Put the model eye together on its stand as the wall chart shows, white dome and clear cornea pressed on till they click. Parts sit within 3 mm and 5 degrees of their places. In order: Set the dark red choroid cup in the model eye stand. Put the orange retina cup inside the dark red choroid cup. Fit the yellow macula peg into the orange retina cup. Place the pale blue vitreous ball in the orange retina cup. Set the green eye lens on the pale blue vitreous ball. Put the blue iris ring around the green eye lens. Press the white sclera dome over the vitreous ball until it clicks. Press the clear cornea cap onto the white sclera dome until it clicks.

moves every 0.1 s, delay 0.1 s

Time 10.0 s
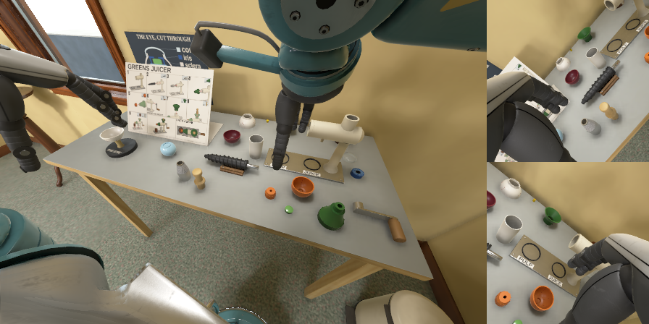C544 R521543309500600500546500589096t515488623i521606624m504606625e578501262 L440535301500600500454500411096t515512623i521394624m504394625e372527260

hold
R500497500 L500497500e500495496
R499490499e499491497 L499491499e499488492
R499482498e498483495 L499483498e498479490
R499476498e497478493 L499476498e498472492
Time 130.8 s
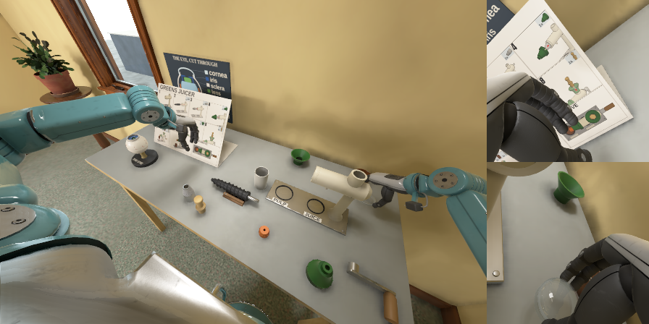C544 R611619333501600500467500594049t515515624i521579626m504578625e606578242 L452592371500600501471500404032t515477625i521430625m504430625e386542303

R488443515500500500500
R478443516499512501500e501477514
R471443516499518501500
R470443516500519500500
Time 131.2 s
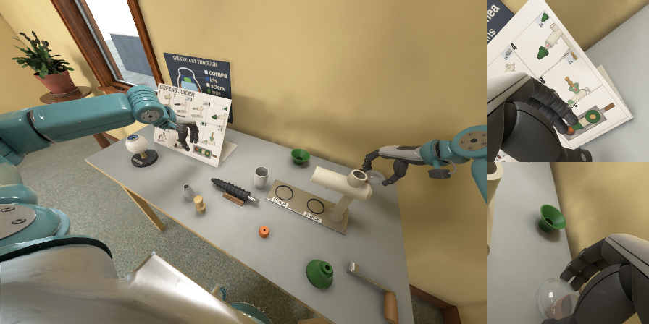C544 R607595339500600500466500594049t515515624i521579626m504578625e607567250 L452592371500600501471500404032t515477625i521430625m504430625e386542303

R469444517500516500500
R469446517500512500500t502506500
R471451517500507500500
R474459516500504500500
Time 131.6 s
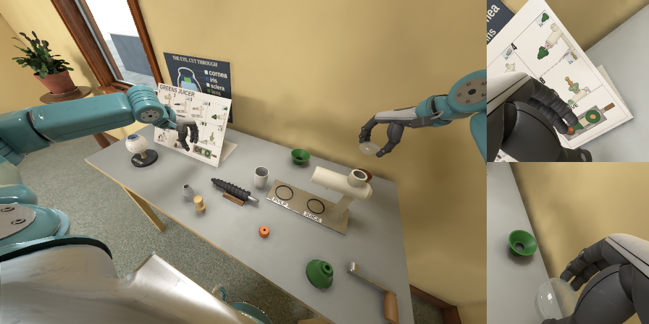C544 R594571346500600500489500599049t515515624i521578626m504578625e602556259 L452592371500600501471500404032t515477625i521430625m504430625e386542303

R480470512
R487481508
R494491504
hold
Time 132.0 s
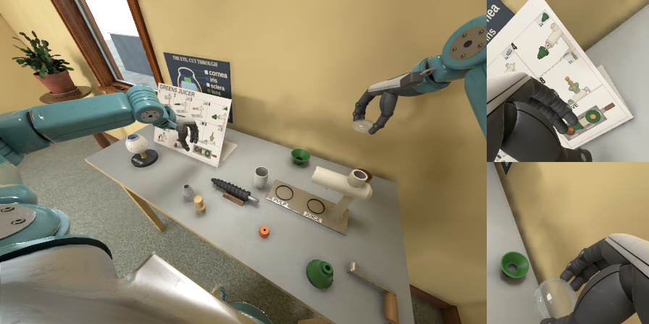C544 R585558351500600499492501600049t516515624i521579626m504578625e596545266 L452592371500600501471500404032t515477625i521430625m504430625e386542303

hold
Rt499506499i499495499
B501504506
B502510516
B503518528
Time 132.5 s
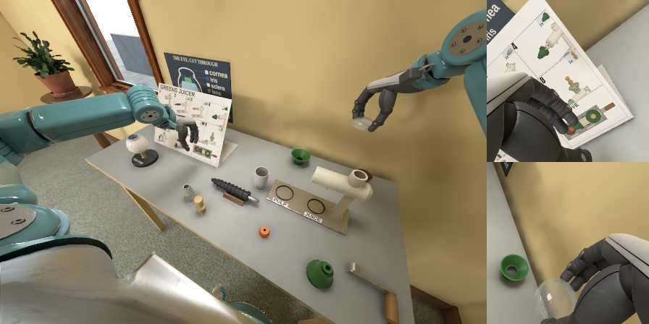C544 R584557352500600500492500600049t515514624i521578625m504577625e595545267 L452592371499600501471500404032t515477625i521430625m504430625e385542304

B504525538
B505532548
B506537556
B507541564
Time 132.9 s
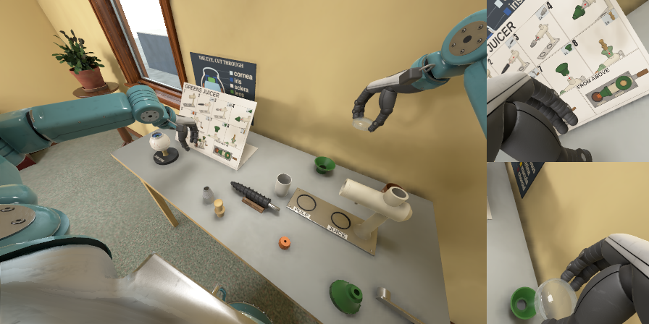C544 R584557352500600500492500600049t515514624i521578625m504577625e595545267 L452592371499600501471500404032t515477625i521430625m504430625e386542304

B507545569
B507548573
B507550576
B507550577
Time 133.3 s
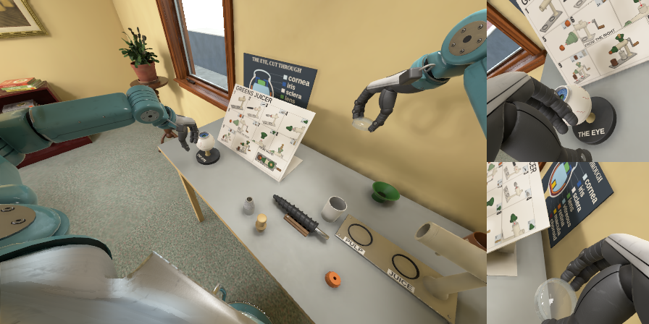C544 R584557352500600499492501600049t515514624i521578625m504577625e595545267 L452592371500600501471500404032t515477625i521430625m504430625e386542303

B506549576
R500499499501500500500 B506547573
R500499499 B506544568
B506540562
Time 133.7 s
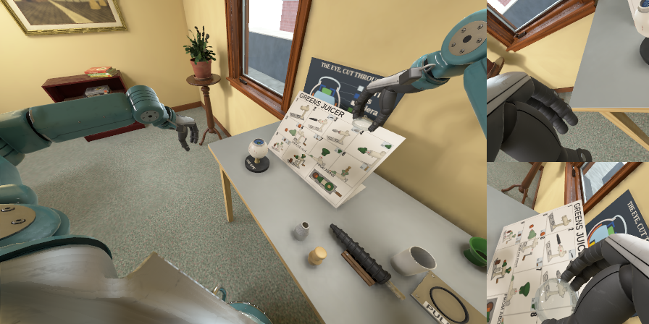C544 R584557352500600500492500600049t515514624i521578625m504577625e595545266 L452592371500600501471500404032t515477625i521430625m504430625e386542303

B506536555
B505530546
B504523536
B503516526
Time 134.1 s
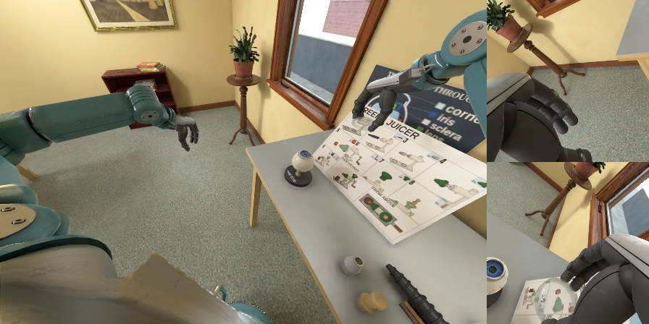C544 R584557352500600500492500600049t515514624i521578625m504577625e596545266 L452592371500600500471500404032t515477625i521430625m504430625e386542303

B502509515
hold
hold
hold
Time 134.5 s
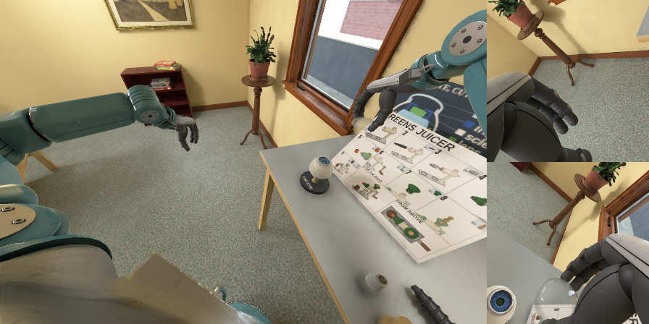C544 R584557352500600500492500600049t515514624i521578625m504577625e596545266 L452592371500600500471500404032t515477625i521430625m504430625e386542303

hold
hold
R498506502
R496514503500501500500
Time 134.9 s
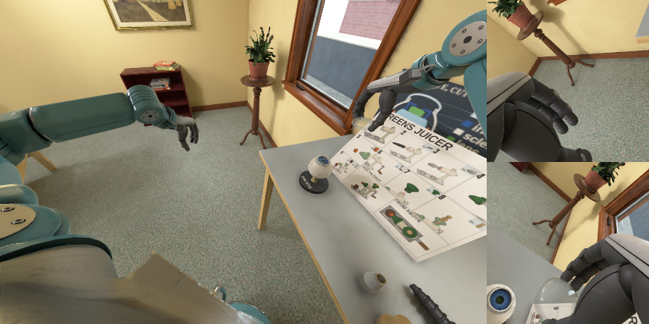C544 R584557352500600500492500600049t515514624i521578625m504577625e595545266 L452592371500600501471500404032t515477625i521430625m504430625e386542303

R491526506
R488536509500502500500
R484545512500503500500
R483550513500503500500
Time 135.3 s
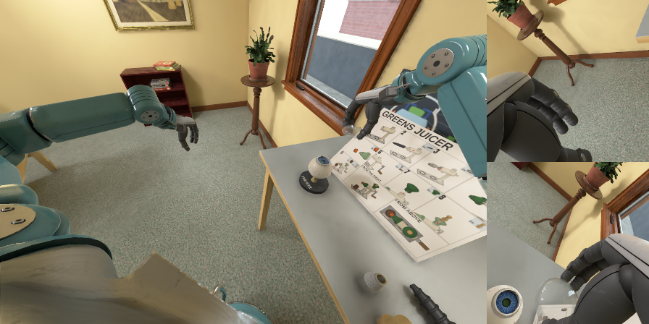C544 R581567354500600500494500600049t515514624i521578625m504577625e594551267 L452592371500600501471500404032t515477625i521430625m504430625e386542303

R484548512500502500500
R487541510500502500500
R490530508
R493519505500501500500
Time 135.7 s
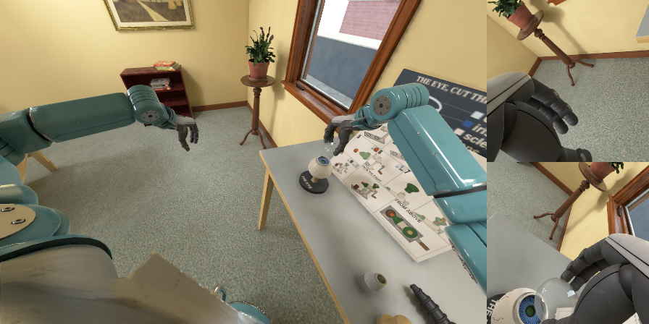C544 R575587359500600499497501600049t515514624i521578625m504577625e588560268 L452592371500600501471500404032t515477625i521430625m504430625e386542303

R497509502
hold
hold
R500500500
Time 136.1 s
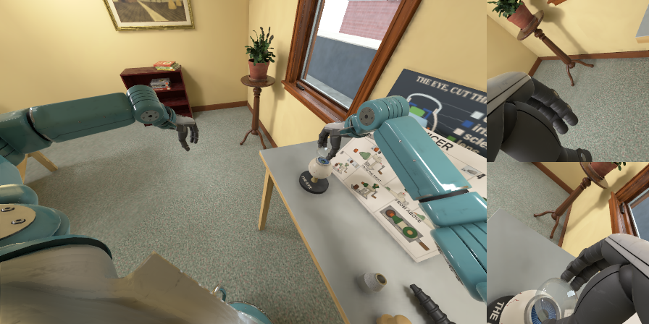C544 R573592361500600499498501600049t515514624i521578625m504577625e586562268 L452592371500600501471500404032t515477625i521430625m504430625e386542303

R500501500
R502507498
R505514497
R505518497
R503517498501500500500
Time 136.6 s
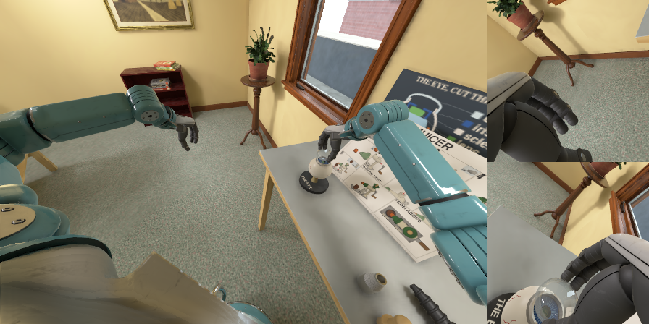C544 R574595360500600499498501600049t515514624i521578625m504577625e587564267 L452592371500600501471500404032t515477625i521430625m504430625e386542303

R501510499
hold
R500500500
hold
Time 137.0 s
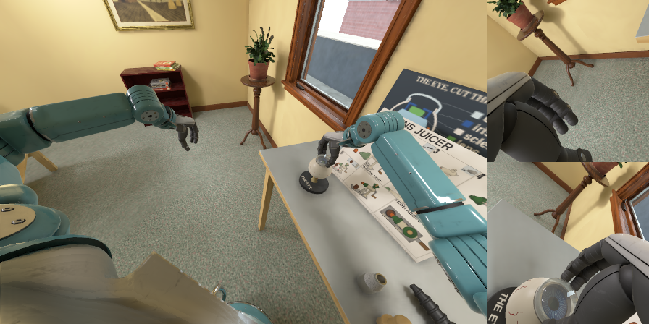C544 R574600359500600500498500600049t515514624i521578625m504577625e587567266 L452592371500600501471500404032t515477625i521430625m504430625e386542303

hold
hold
R501500500
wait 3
R500503500499500500500t501515499i500490499m501497500
R500506500t502527495i500482497m501492499
R500507500t504537489i499475494m501488497
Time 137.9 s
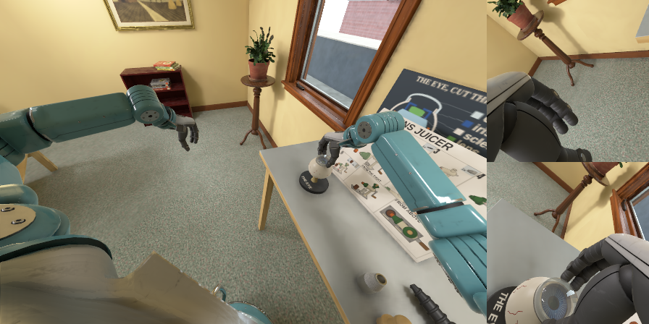C544 R575600359500600500498500600048t515515624i521578625m504577625e587567266 L452592371500600501471500404032t515477625i521430625m504430625e386542303

R501510500499500500500
R501512500t504538489i499474494m500488497
R501514500t503537489
R501517500498500500500i499475494
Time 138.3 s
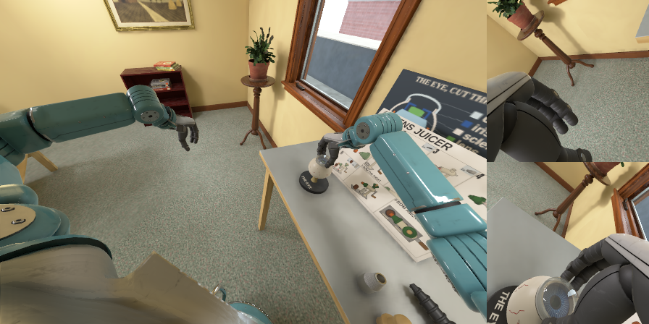C544 R575601360500600500498500600046t515516624i521577625m504576625e587567266 L452592371500600501471501404032t515477625i521430625m504430625e386542304

R501520499
R501522500497500500500
R501523500
R501523499
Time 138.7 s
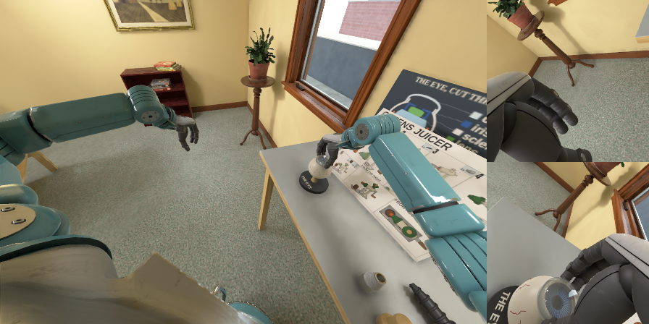C544 R575602361500600500498500600046t515514624i521575625m503575624e586567267 L452592371500600501471501404032t515477625i521430625m504430625e386542304

hold
hold
R502518498
R502514498
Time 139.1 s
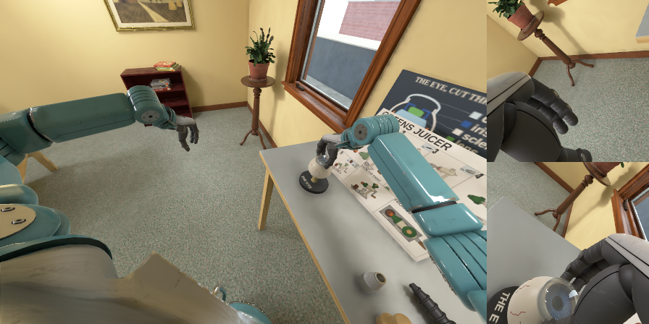C544 R575602361500600500498500600046t515514624i521575625m503574623e586567267 L452592371500600501471501404032t515477625i521430625m504430625e386543304

R502509498
R501504498
R501500499
R501497499
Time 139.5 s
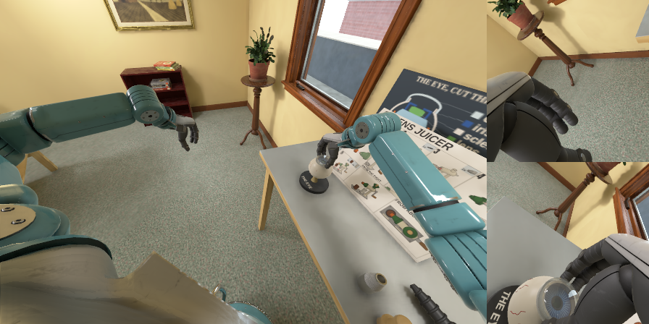C544 R575601360500600498498502600046t515514624i521576625m503575624e586567266 L452592371500600501471500404032t515477625i521430625m504430625e386542303

R501497499
Rm501488497
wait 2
Rt501520497i500487498m501494499
Rt499500500i500499500m500499500
Rt500499500i500501500m500501500
Rt500499500i499501500m500502500
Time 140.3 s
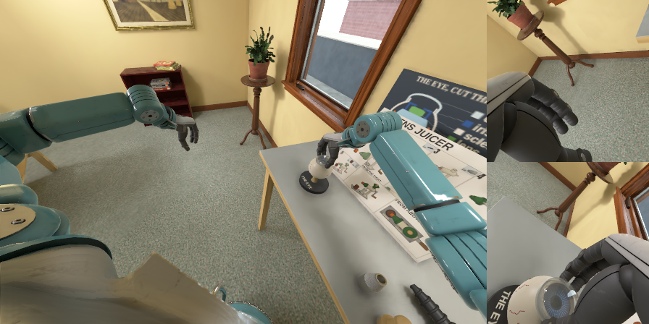C544 R575601359500600498498502600047t515514625i522577626m504576625e586566266 L452592371500600501471500404032t515477625i521430625m504430625e386542303

Rt500499500i499502500m500502500
Rt500498500i499502500m500502500
Rt500493499i500508499m500508500
Rt500492499i500511499m500510500
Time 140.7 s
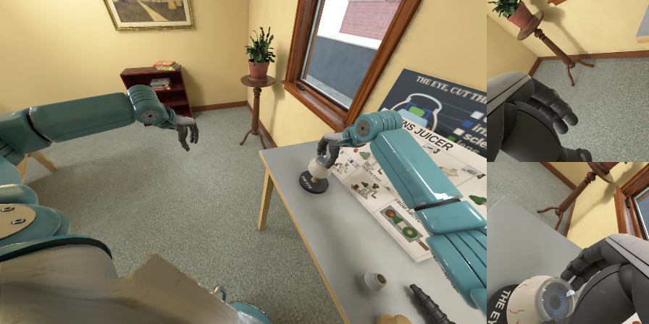C544 R575600359500600497498503600052t515512625i521580626m503578625e586566267 L452592371500600501471500404032t515477625i521430625m504430625e386542303

R500500500t500495500i500508500m501507500
Ri500502500
hold
Rt500501500i500498500
hold
